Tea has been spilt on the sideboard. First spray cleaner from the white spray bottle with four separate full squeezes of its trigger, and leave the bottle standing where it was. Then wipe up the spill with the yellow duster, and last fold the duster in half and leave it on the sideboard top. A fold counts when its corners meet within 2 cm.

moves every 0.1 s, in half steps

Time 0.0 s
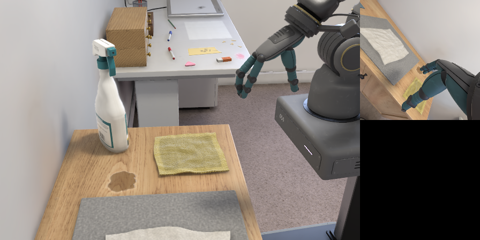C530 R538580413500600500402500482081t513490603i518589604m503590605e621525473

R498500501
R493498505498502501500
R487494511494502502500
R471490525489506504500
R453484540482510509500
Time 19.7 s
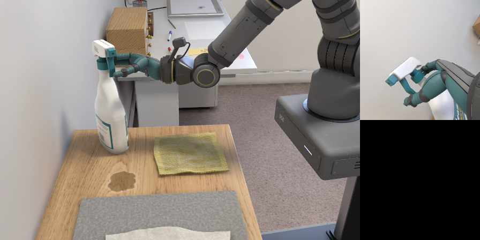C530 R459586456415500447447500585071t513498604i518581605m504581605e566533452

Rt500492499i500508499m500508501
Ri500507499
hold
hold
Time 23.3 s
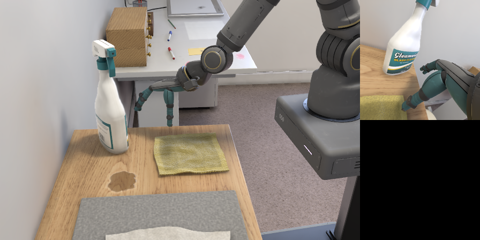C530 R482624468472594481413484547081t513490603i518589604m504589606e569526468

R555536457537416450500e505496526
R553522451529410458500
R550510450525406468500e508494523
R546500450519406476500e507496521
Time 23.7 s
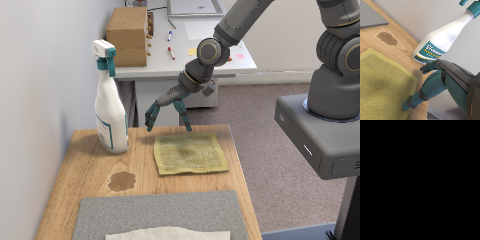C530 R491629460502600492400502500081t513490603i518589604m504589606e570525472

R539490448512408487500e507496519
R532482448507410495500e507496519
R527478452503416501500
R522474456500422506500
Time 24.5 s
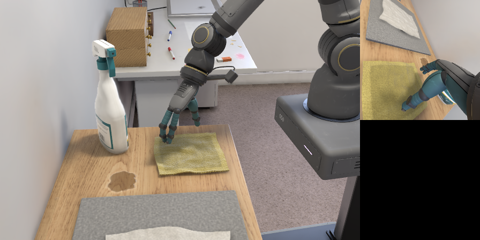C530 R499622447501600500431501428081t513490603i518589604m504589606e573524476

R504488488498476507500
R502492493498486505500
hold
hold
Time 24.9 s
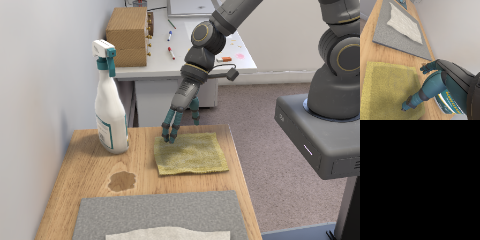C530 R499621446498600498437498422081t513490603i518589604m504589606e573524477

hold
hold
R498510501
R498522501
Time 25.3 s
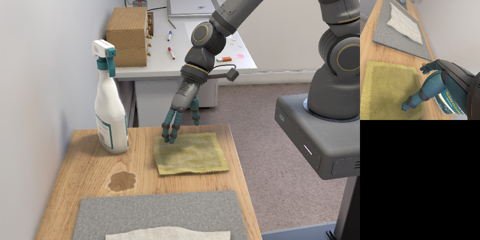C530 R499622446498600498437498422081t513490603i518589604m504589606e573524477

R499538503
R499550503
R501556502
R501556502501500497500
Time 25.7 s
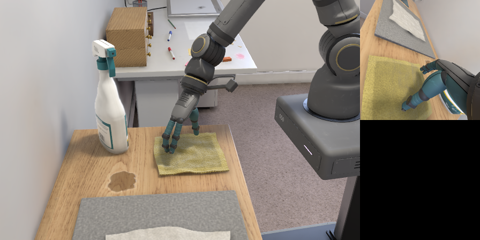C530 R499629446499600498437498422081t513490603i518589604m504589606e568526478

R501546502
R498534501
R498520501500500500500
hold
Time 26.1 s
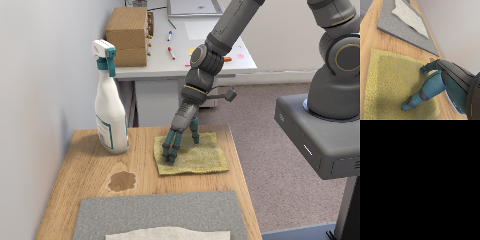C530 R499635446500600499437499422081t513490603i518589604m504589606e563529479

hold
hold
hold
R500502500
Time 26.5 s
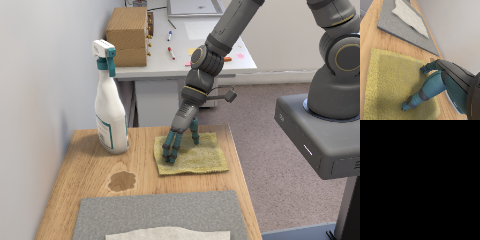C530 R499635446499600499437499422081t513490603i518589604m504589606e563529479

R500506500
R500508500
R501510502
R497510499
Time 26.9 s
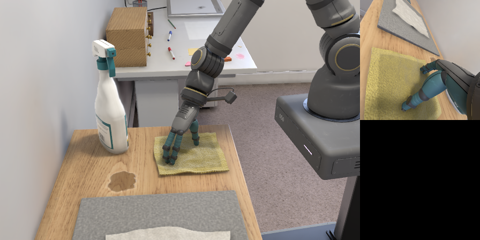C530 R499636446499600499437498422081t513490603i518589604m504589606e562529479

R495512491
R487510477500502500500
R481508460m499501500
R474508446501504497500
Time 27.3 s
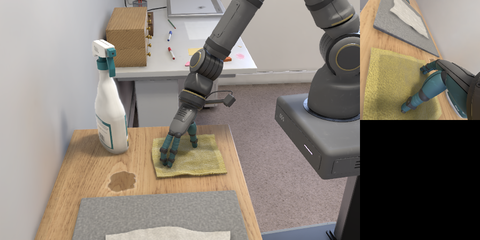C530 R498636443498600498436497423081t513488603i518589604m503588605e561530479

R471508436501506497500m500502500
R468508433501506497500m500503500
R466508434502506499500t501503501
R460508442
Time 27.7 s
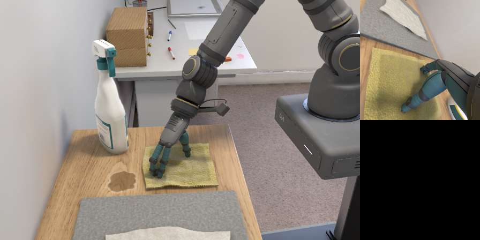C530 R492636432498600499434498425081t512488603i518589604m503590605e558532475

R452508456499504498500t501504501m501502500
R445508471
R439508484
R435506491t500504501m500501501
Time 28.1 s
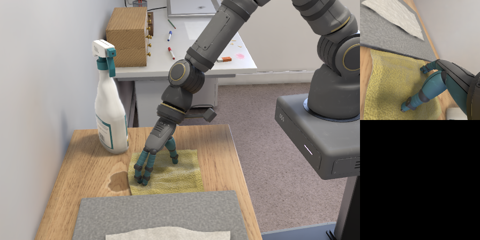C530 R484636427499600498433498426081t514488603i518589604m504590605e554536470

R433508496502500499500
R434508498t499504501
R436508500
R441508502m498500500
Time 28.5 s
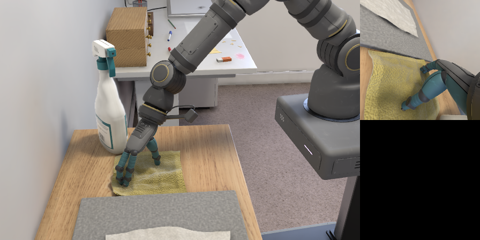C530 R474636427499600498433498426081t514490603i518589604m505590605e549541466

R448510504t499503500
R457510505t499504500m497501500
R465510504m497501501
R474510505t499503500m497501501
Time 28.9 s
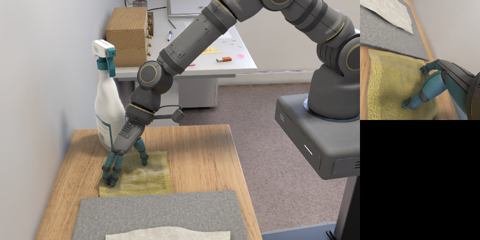C530 R468636427499600498433498426081t514493603i518589604m505589605e546545464

Rt498502500m497501501
hold
Rt498502501m496501500
hold
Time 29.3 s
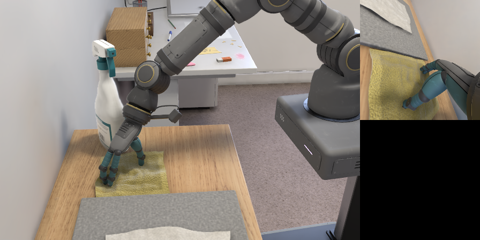C530 R466636427498600498433498426081t513493603i518589604m503590606e545546464

hold
Rt499501500
hold
Rm499500500
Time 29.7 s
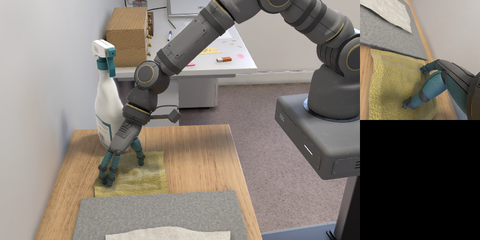C530 R466636427499600499433498426081t513493603i518589604m502590605e545546464

hold
hold
hold
hold
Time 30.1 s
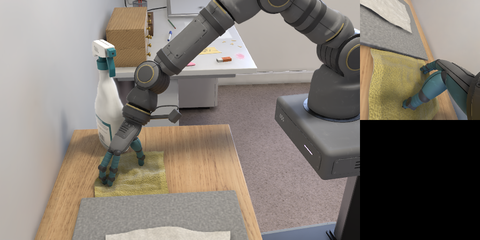C530 R466636427499600499433498426081t513493603i518589604m503590605e545546464

Rm499499500
hold
Rm500499501
hold
